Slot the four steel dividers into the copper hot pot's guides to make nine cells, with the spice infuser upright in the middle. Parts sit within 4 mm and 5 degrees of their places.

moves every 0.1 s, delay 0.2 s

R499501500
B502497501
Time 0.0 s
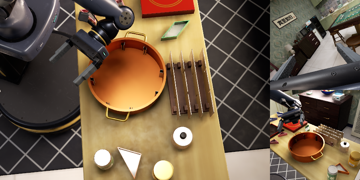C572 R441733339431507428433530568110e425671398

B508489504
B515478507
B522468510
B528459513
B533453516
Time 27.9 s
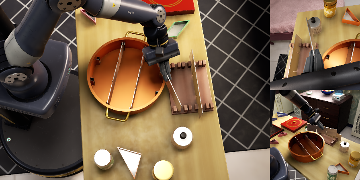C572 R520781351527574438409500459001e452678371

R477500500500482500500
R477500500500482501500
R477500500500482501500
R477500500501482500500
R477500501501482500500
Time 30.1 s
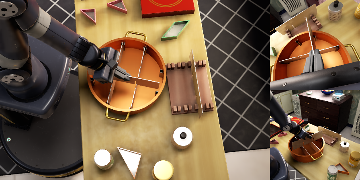C572 R487784353566574485478500402001e423662358

hold
R499503498
R500511499
R500518499
R500520499
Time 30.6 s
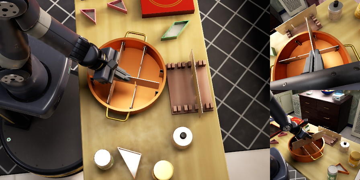C572 R487785353566574485478500402001e424662358

R499519499
R499519499
R499519499
R499520499
R499521499
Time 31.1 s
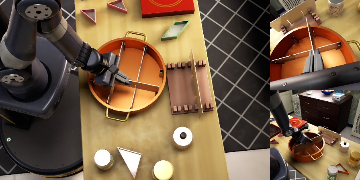C572 R488795353566574485478500402001e439669360

R499523499
R499525499
R499521499
R498514500
R498507500
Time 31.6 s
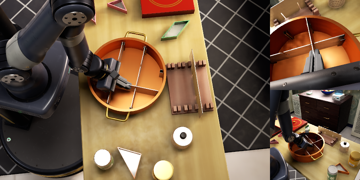C572 R488807353566574485478500402001e457680363

hold
hold
R499504499500500501520
hold
hold
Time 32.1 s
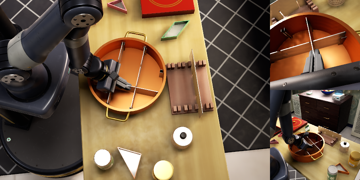C572 R488808353567573485478500402001e461684364

hold
hold
hold
hold
hold
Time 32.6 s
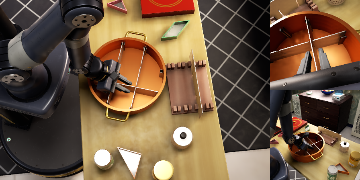C572 R488809353566574485478500402021e462685364

hold
hold
R500500500
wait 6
R499487499
R500473499
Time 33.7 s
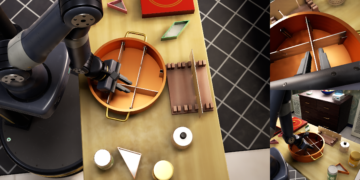C572 R488809353566574485478500402021e461684364

R506462498500504500500
R515461498500508500500
R524471500500513499500
R530486499500517499500
R534495499500519500500
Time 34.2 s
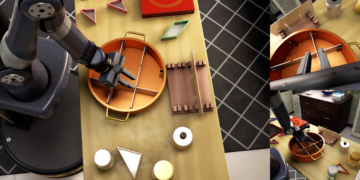C572 R492792353565573480470500405021e441669362

R533499498500519500500
R532500498500519500500
R532500498500520500500
R532500498499520500500
R531500499499519500500
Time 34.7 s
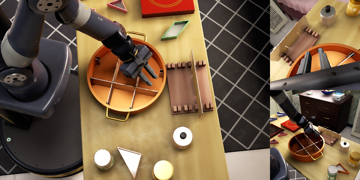C572 R511789352554573459440500420021e443671366

R530499499500519500500
R531499499500519499500
R531499499500519499500
R531499500500519499500
R531498500500519500500
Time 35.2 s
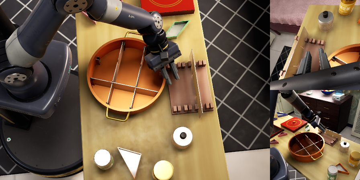C572 R528788352536573442415500447021e455680371

R531498500499519500500
R529498500499518499500
R527499501500516499500
R521498500500512499500
R514499499500509499500
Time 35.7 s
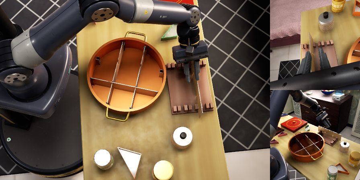C572 R545787353514573433402500479021e469696374

R506499499
hold
R500499500
R500500500
hold
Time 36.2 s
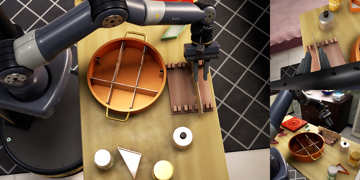C572 R550787353507573432400500490021e475704374

R499502499
R499510499
R499520499
R499528499
R499531499
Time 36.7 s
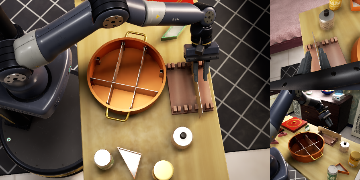C572 R551789353507573432401500490021e476705375

R499529499500500500500
R499526499
R499520500
R499515500500500500500
hold
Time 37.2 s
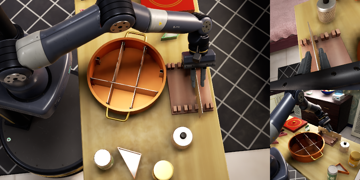C572 R551804353507573432400500490021e480714376

R499503499
hold
hold
R499500500500500500478
hold
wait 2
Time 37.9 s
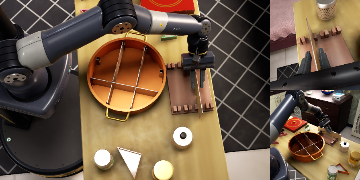C572 R551807353507572431400500490021e481717376

R499500499
hold
hold
hold
hold
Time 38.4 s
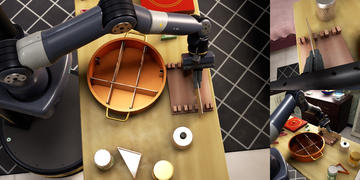C572 R551807353507573431400500490002e481717376

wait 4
R498499499
hold
hold
R499500500
R499498500
R499487500
R499473500
R499460500
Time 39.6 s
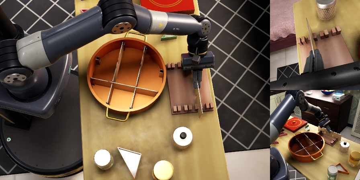C572 R551807353507572431400500490001e481716376

R498453500500499500500
R491454502500495500500
R482463505500490500500
R475478508500485500500
R471492509500482500500
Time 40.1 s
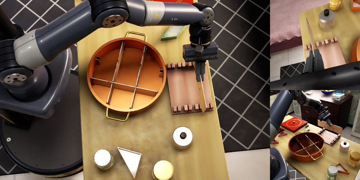C572 R549787353509573432401500487001e474703375

R470499510500482500500
R470500510500482500500
R469500511501482500500
R469500510501482501500
R469499510500482501500
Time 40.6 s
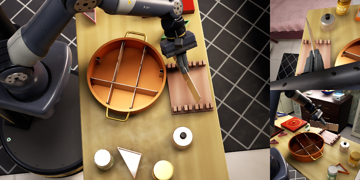C572 R535781358530572438410500456001e458684375

R469500511500482500500
R469500511500482500500
R469500511500481500500
R469500511500482500500
R469500511500482500500
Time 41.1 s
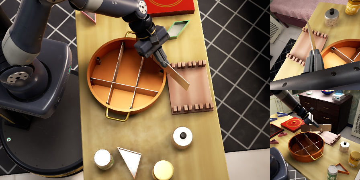C572 R518781365550572452431500428001e443673373

R469500511500482501500
R469501511501482501500
R470503510501483500500
R471504510500484500500
R479507507500488500500
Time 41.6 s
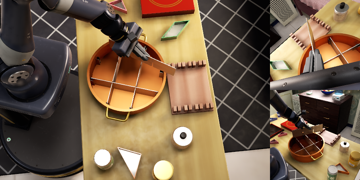C572 R502781371563573472459500409001e430666370

R487509504500492500500
R493508501500496500500
hold
hold
R500501499
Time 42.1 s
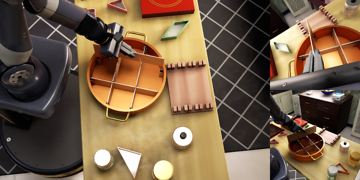C572 R492784375567573485478500402001e426664369

hold
hold
R500502499
R501502498
R500502498
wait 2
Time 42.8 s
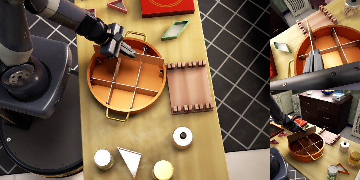C572 R492784375567573485478500402001e427664370

hold
R500510499
R501519498
R501522498
R500520498
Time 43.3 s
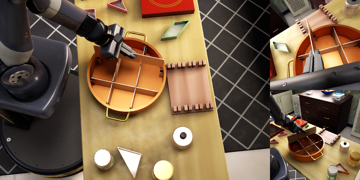C572 R492787375567573485478500402001e428665371

R499518499
R498518499
R499520499
R499522499
R499523499
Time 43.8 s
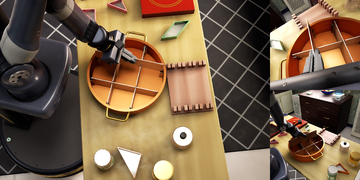C572 R493797375567573485478500402001e440672377

R498524499
R499521499
R499514499
R499507499
hold
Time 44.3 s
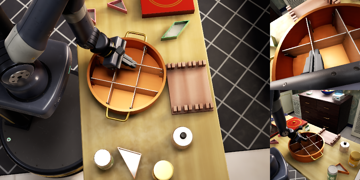C572 R493808375567572485478500402001e453683384

hold
R499504499500499501520
hold
hold
hold
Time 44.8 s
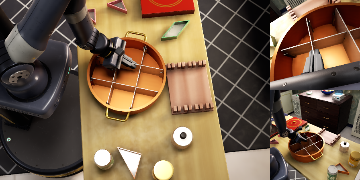C572 R493809375568572485479500402006e454684384

hold
hold
hold
hold
hold
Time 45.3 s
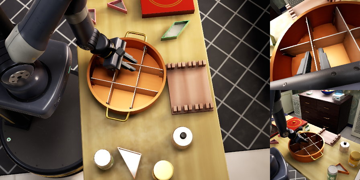C572 R493809375567572485479500402021e455684384

hold
R499500499
hold
hold
hold
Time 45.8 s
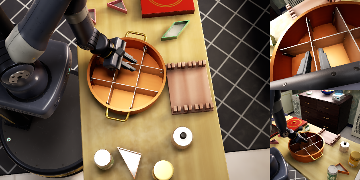C572 R493809375567572485479500402021e454684384

R499488499
R500474498500501500524
R503464492
R508461484500502500500
R516470471501505500500
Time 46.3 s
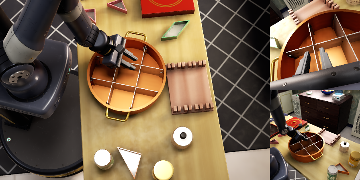C572 R493801374567572485478500402031e449678381

R523482461501507500500
R527491454500508500500
R527495453499508500500
R526497452500508500500
R526498453500508500500
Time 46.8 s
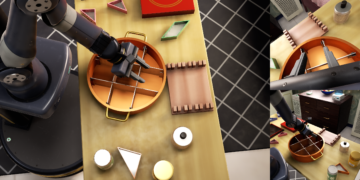C572 R504789356565573478468500405045e438668364

R526498453500508500500
R526497453500508500500
R525497453499508500500
R525497454499508500500
R524498456500508499500
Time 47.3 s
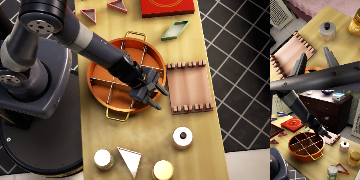C572 R518786331561573469455500411045e443670352

R522498460500507499500
R517499469500505500500
R510499480500503500500
R504500489
hold
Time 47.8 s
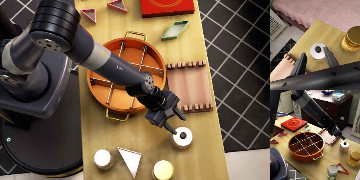C572 R530785310557573462444501417045e449675344

hold
hold
hold
hold
R497502501
hold
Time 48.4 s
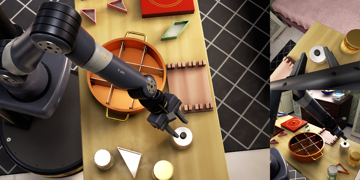C572 R531784308556573462444500417045e450675342

R498502501
hold
hold
R504514497
R510526493
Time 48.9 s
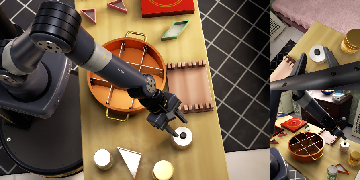C572 R531784309556573462444500417045e450675343

R511532492
R509530494
R506526495
R503521496
R501511498
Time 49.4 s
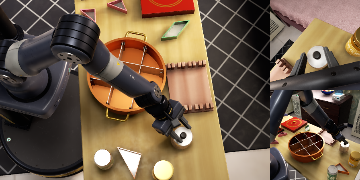C572 R536797306556573462444500417045e459683339

R499504500
hold
hold
R498501500500500500460
R498501500500500500460
R499501500500500500460
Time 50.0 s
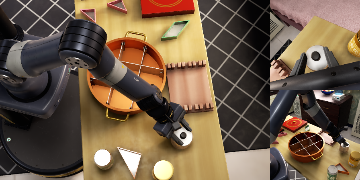C572 R537801305556573462444500417045e463687338

R499501500500500500464
hold
hold
hold
hold
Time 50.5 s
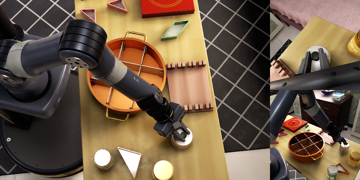C572 R537801305556573462444500417020e463687338

R498489499
R498474499
R498460500
R497453502
R491454510
R482463519500501500500
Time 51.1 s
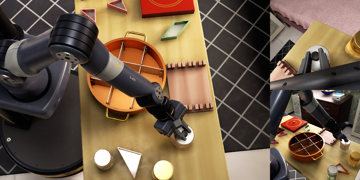C572 R537791305556573462443500418020e457681340

R473477529
R467491536499501500500
R465499539499501500500
R465501540500501500500
R465502540
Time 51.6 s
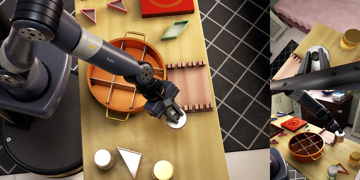C572 R526774317556573461443500418020e439669348

R465502539500502500500
R465502539
R465502540
R465502540500501500500
R465502540
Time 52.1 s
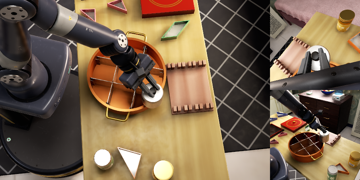C572 R507774339555573459440500420020e428663358

R467503538501501500500
R471505533501501500500
R478509525
R487511515500501500500
R494508507
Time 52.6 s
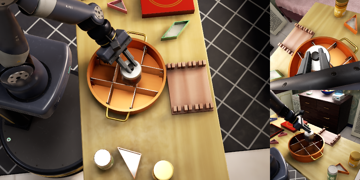C572 R490774360555573458439500421020e419661364

hold
hold
hold
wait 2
R501501498
hold
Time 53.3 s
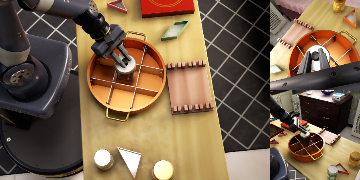C572 R486777364554573458438500421020e420662368

R501501499
hold
hold
R500511499
R500521498
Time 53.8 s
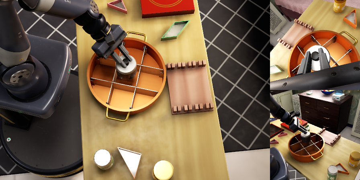C572 R487777364554573458438500421020e420662368

R500527499
R499528499
R499528499
R499529499
R499527499
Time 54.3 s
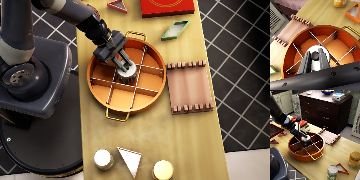C572 R487788364554573458438500421020e430667374

R499524499
R499518499
R499512499
R500506499
hold
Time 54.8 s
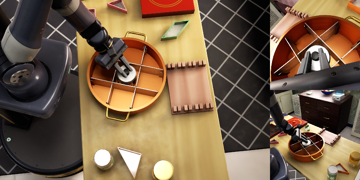C572 R487800364554573458438500421020e444675382

hold
R499503500500500500526
hold
R500503499
hold
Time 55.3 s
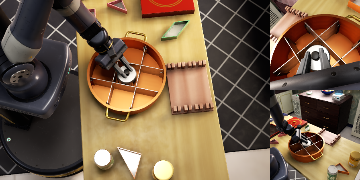C572 R487801364554573458438500421027e444676382

hold
hold
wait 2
R499489499
R498477500
R494466503
